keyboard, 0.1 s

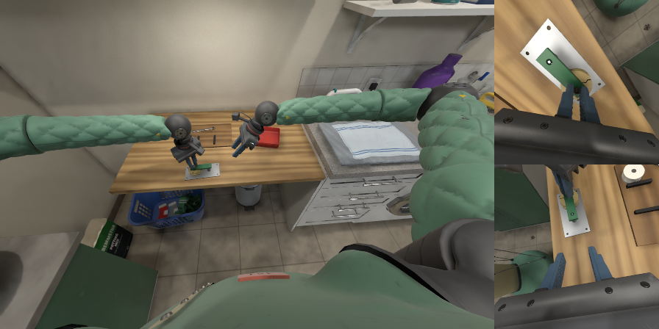R -51 501 498, -59 81 -7, -13 0 99, 40. L -241 568 473, 0 100 0, -73 0 -69, 12. Base. Camera 625, 0 77 64, 100 0 0

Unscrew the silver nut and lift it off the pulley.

L> q11 x12
